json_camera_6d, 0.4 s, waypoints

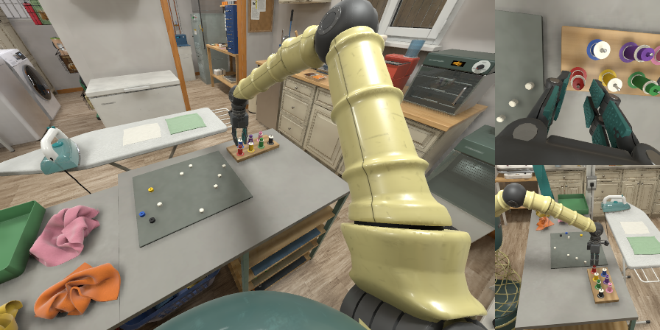R -40 -133 937, 0 76 65, 95 -21 24, 34. Base. Camera 626, 0 -76 -65
{"arm": {"position": [-0.040, -0.133, 0.937], "rotation": [-0.319, -0.620, 0.716, 0.948, -0.207, 0.243], "gripper": 0.034}, "base": [0.000, 0.000, 0.000]}

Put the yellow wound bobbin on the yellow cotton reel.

{"arm": {"position": [-0.101, -0.139, 0.881], "rotation": [-0.324, -0.619, 0.716, 0.946, -0.215, 0.243], "gripper": 0.034}, "base": [0.000, 0.000, 0.000]}
